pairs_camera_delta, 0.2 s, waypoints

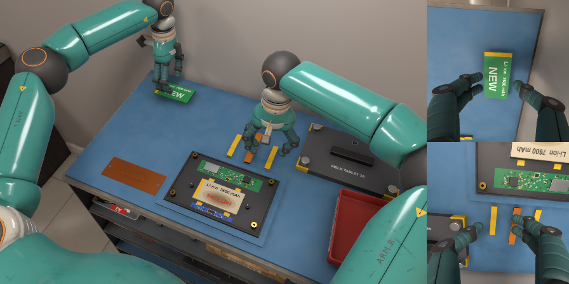R 130 15 786, 3 62 79, -96 -21 19, 49, tips 0 -34 145, 12 31 147, -12 32 147. L -118 -175 946, 4 62 78, 41 -73 55, 52, tips 0 35 145, 12 -33 146, -12 -33 147. Base. Camera 700, -4 -61 -79

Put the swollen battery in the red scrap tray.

R: position x=-20 y=+12 z=-11 rotation rx=-0.5 ry=-8.6 rz=-11.1 grip=+11 thumb thumb_x=+0 thumb_y=-5 thumb_z=+0 index index_x=+0 index_y=+6 index_z=+0 middle middle_x=+0 middle_y=+7 middle_z=+0 | L: position x=+0 y=+0 z=+0 rotation rx=+0.3 ry=+0.0 rz=-0.1 grip=+1 thumb thumb_x=+0 thumb_y=+0 thumb_z=+0 index index_x=+0 index_y=+0 index_z=+0 middle middle_x=+0 middle_y=+0 middle_z=+0 | base forward=+0 left=+0 turn_left=+0.0
